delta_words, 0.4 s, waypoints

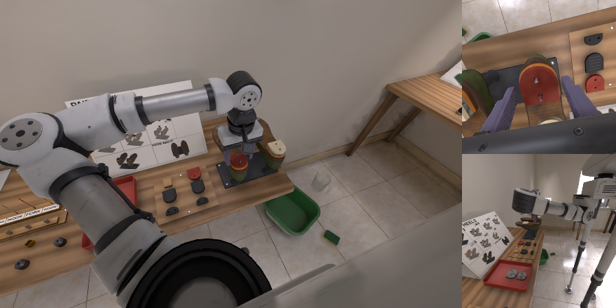R 24 431 349, -1 100 0, -94 -1 -35, 62. Base. Camera 608, 0 76 65, 100 0 0

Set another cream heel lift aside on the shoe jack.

R right 1 up 19 tipaway 0 open 1 B500500500
